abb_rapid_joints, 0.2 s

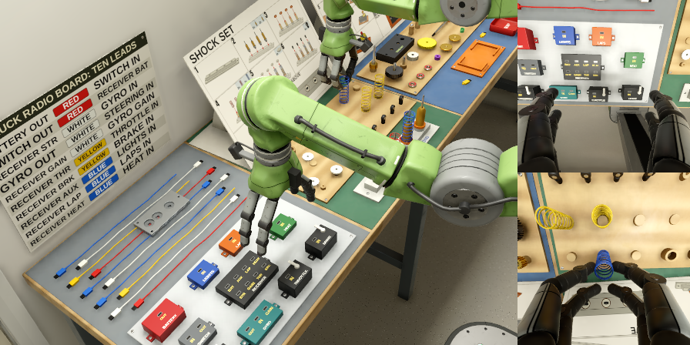R joints 1 49 10 28 147 104 56, 675 -212 63, 0 0 -100, 0 100 0, 21, tips 19 -18 146, 18 19 146, -18 13 144, -18 -12 144. L joints 16 -19 78 53 121 146 -165, 472 311 152, 0 0 -100, 0 -100 0, 126, tips 18 74 147, 18 -74 147, -18 -74 147, -18 74 147. Torso joints 808. Base. Camera 34 832 910, 49 -54 -69, -79 -61 -8
T_ROB_R: MoveAbsJ [1.3,48.8,10.0,27.7,147.0,104.5,55.8], vmax, fine, tool0;
T_ROB_R: g_MoveTo 20.5;
T_ROB_R: Set_thumb [18.5,-17.8,146.2];
T_ROB_R: Set_index [18.4,18.8,146.4];
T_ROB_R: Set_middle [-18.4,13.2,144.4];
T_ROB_R: Set_ring [-18.4,-11.9,144.4];
T_ROB_L: MoveAbsJ [16.3,-18.9,78.1,52.9,121.5,146.1,-164.9], vmax, fine, tool0;
T_ROB_L: g_MoveTo 126.1;
T_ROB_L: Set_thumb [18.4,74.0,146.6];
T_ROB_L: Set_index [18.4,-74.1,146.5];
T_ROB_L: Set_middle [-18.4,-74.1,146.5];
T_ROB_L: Set_ring [-18.4,74.1,146.5];
Set_torso [807.6];
Set_base [0.0,0.0,0.0];

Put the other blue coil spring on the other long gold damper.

T_ROB_R: MoveAbsJ [1.3,47.8,11.7,28.4,146.1,106.4,54.9], vmax, fine, tool0;
T_ROB_R: g_MoveTo 4.9;
T_ROB_R: Set_thumb [18.5,-8.8,143.2];
T_ROB_R: Set_index [18.4,5.3,141.7];
T_ROB_R: Set_middle [-18.4,5.2,141.4];
T_ROB_R: Set_ring [-18.4,-4.8,141.6];
